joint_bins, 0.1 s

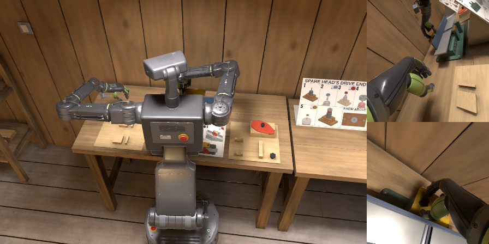R joints 96 15 -105 99 59 -79 100, 500 -2 150, -6 0 -100, 99 -15 -6, 47, tips 15 16 124, 24 78 125, 6 78 125, -10 40 66, -21 39 59. L joints 73 91 -86 104 137 -48 -71, 402 351 168, 13 -23 -97, -48 84 -26, 24, tips 15 -27 124, 21 -66 126, 5 -66 125, -13 -67 121, -27 -68 110. Torso joints 467. Base. Camera -1079 -141 1501, 69 6 -72, 5 -100 -3

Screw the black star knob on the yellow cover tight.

131 137 124 130 134 157 87 124 128 128 128 128 128 128 128 128 128 128 128 128 128 128 128 129 128 129 128 128 127 129 65 128 128 128 128 128 128 128 128 128 128 128 128 128 128 128 127 128 128 128
